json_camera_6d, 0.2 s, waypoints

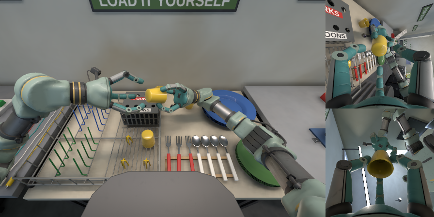R -11 -48 504, -85 2 -53, 47 49 -73, 49, tips 0 -31 146, 29 17 146, -29 17 146. L -84 -46 454, 83 -4 56, 23 -89 -39, 72, tips 0 44 147, 38 -22 147, -38 -22 146. Base. Head 0 46. Camera 1319, 0 -69 -72
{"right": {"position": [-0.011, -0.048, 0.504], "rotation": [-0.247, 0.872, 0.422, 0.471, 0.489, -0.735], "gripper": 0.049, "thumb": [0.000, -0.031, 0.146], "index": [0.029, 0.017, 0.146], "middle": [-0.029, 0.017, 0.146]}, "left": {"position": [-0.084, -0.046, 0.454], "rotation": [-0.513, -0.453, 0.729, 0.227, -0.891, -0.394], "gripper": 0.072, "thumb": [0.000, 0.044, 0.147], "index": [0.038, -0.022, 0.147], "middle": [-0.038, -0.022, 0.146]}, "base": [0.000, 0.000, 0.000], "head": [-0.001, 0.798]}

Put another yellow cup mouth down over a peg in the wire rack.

{"right": {"position": [-0.013, -0.048, 0.501], "rotation": [-0.274, 0.873, 0.403, 0.477, 0.487, -0.732], "gripper": 0.034, "thumb": [0.000, -0.018, 0.142], "index": [0.012, 0.007, 0.140], "middle": [-0.013, 0.007, 0.140]}, "left": {"position": [-0.084, -0.046, 0.454], "rotation": [-0.512, -0.452, 0.731, 0.225, -0.891, -0.393], "gripper": 0.072, "thumb": [0.000, 0.044, 0.147], "index": [0.038, -0.022, 0.147], "middle": [-0.038, -0.022, 0.146]}, "base": [0.000, 0.000, 0.000], "head": [0.000, 0.798]}
